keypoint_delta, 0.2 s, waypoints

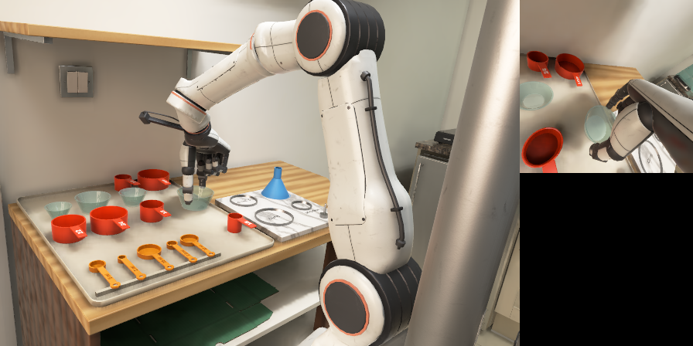R -137 380 1020, 0 100 2, 17 -2 98, 65, tips 21 7 177, 22 123 178, 9 62 94, -14 58 84, -30 58 77. Base. Camera 1328, 3 30 95, 100 -9 0

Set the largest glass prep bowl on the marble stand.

R609490561492500515512500481t500507500i500494500m500500501r500500500l501500500 B501499500
